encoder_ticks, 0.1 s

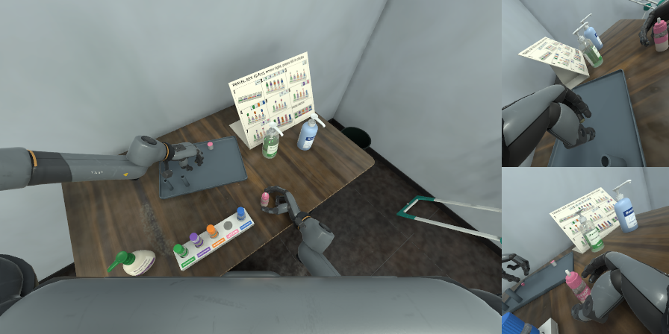R joints -22 17 -28 86 -40 16 115, 421 -61 39, 24 88 -40, 97 -26 1, 54, tips 16 11 123, 27 82 125, 6 82 124, -13 40 67. L joints 59 70 -106 92 -12 3 88, 547 223 87, 6 -1 -100, -70 71 -5, 19, tips 17 -29 123, 25 -64 124, 6 -65 124, -13 -40 67. Torso joints 738. Base. Head 0 57. Camera 120 0 729, 55 0 -84, 0 -100 0
1796,2236,1725,3032,1591,2236,3360,54,16,11,123,27,82,125,6,82,124,-13,40,67,2724,2843,844,3093,1908,2082,3053,19,17,-29,123,25,-64,124,6,-65,124,-13,-40,67,738,0,0,2048,2047,2696

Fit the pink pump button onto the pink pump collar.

1796,2236,1725,3031,1591,2236,3360,54,16,11,123,26,82,125,6,82,125,-13,41,67,2639,2858,927,3055,1956,1999,3084,19,17,-29,123,25,-65,125,6,-64,124,-13,-40,67,738,0,0,2048,2046,2696
